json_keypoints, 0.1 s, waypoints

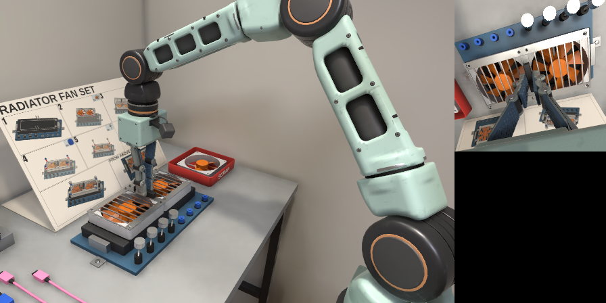R 580 -4 91, 0 0 -100, -18 98 0, 11. Base. Camera 54 441 505, 51 -75 -42, -80 -59 9
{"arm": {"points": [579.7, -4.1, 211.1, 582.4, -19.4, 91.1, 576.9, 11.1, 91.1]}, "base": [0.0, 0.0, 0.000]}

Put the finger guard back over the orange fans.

{"arm": {"points": [579.2, -4.0, 210.6, 583.6, -26.4, 90.6, 575.7, 18.1, 90.6]}, "base": [-0.7, 0.4, 0.000]}
